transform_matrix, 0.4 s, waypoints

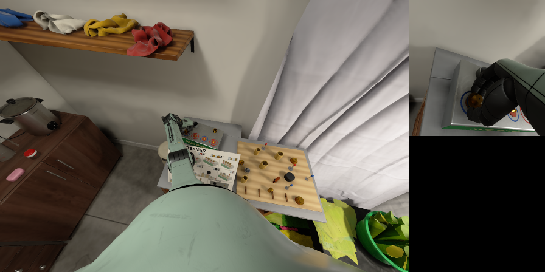R 791 107 879, 0 0 -100, 69 -72 0, 35, tips 18 27 148, 31 80 150, 8 81 150, -13 51 67. Base. Camera 104 29 1727, 60 -6 -80, -7 -100 2
matrix: 0.721 0.693 0.004 0.791 0.693 -0.721 0.001 0.107 0.004 0.002 -1.000 0.879; gripper: 0.035; thumb: 0.018 0.027 0.148; index: 0.031 0.080 0.150; middle: 0.008 0.081 0.150; ring: -0.013 0.051 0.067
base: 0.000 0.000 0.000

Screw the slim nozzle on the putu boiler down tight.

matrix: 0.455 0.891 0.006 0.790 0.891 -0.455 0.002 0.107 0.005 0.004 -1.000 0.879; gripper: 0.047; thumb: 0.019 0.022 0.148; index: 0.031 0.087 0.150; middle: 0.008 0.088 0.150; ring: -0.013 0.049 0.074
